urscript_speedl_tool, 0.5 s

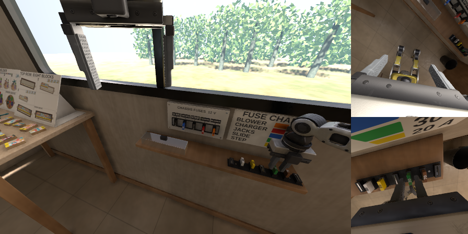R 406 411 303, 1 100 4, 94 0 -33, 26. L -73 47 203, 0 100 0, 99 0 13, 110. Base. Camera 458, 0 51 86, 100 0 0

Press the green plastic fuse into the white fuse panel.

speedl(in_tool([0.000, -0.001, 0.021, 0.00, -0.07, 0.00]), a=5) # right
rq_move(195) # right
speedl(in_tool([0.000, 0.000, 0.000, 0.00, 0.00, 0.00]), a=5) # left
rq_move(0) # left
set_base([0.000, 0.000, 0.000])
